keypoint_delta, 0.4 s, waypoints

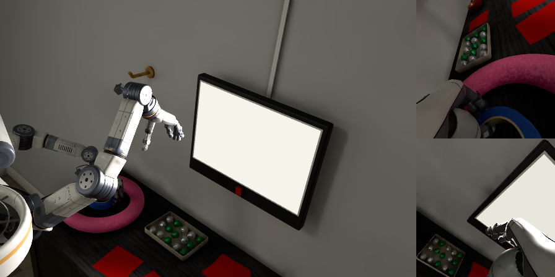R -93 616 1050, 0 100 0, 65 0 76, 96, tips 15 -12 123, 21 106 124, 4 106 125, -13 107 122, -28 104 102. L -304 1067 1281, 0 100 -1, -94 0 33, 8, tips 14 -37 123, 20 -61 125, 3 -59 125, -12 -53 121, -28 -56 109. Camera 1116, 5 49 87, 99 -10 0

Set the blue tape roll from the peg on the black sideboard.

R500499500500501500500501500 L500504500508500497492500503t501464481i500524490m502517491r501504498l500500500
